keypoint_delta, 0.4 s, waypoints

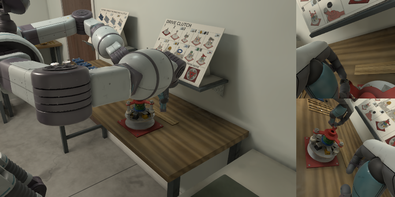R 61 494 960, 1 100 -1, 2 1 100, 15, tips 24 33 133, 26 84 135, 9 55 92. L -50 544 1234, 3 100 2, -40 3 -92, 4, tips 24 -40 133, 27 -72 135, 9 -56 78. Base. Camera 702, 0 42 91, 100 0 0

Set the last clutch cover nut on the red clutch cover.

R500500500500500495500500504t500500500i500500499m500500500 L500506500501500504499500495t500496498i501504498m500501501 B500500500
